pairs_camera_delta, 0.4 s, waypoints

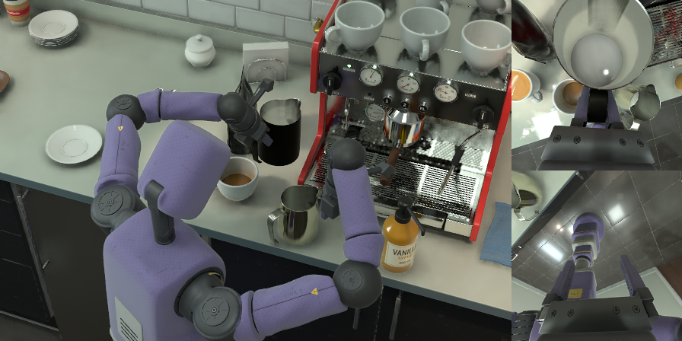R 160 101 1606, 1 71 70, 65 53 -55, 68. L 16 -74 1949, 37 32 87, 74 46 -49, 20. Camera 1521, -1 -71 -71

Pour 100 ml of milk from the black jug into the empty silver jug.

R: position x=+0 y=+0 z=+0 rotation rx=+0.1 ry=+0.0 rz=+0.0 | L: position x=+2 y=+25 z=-78 rotation rx=-5.4 ry=-8.7 rz=-3.6 grip=-20
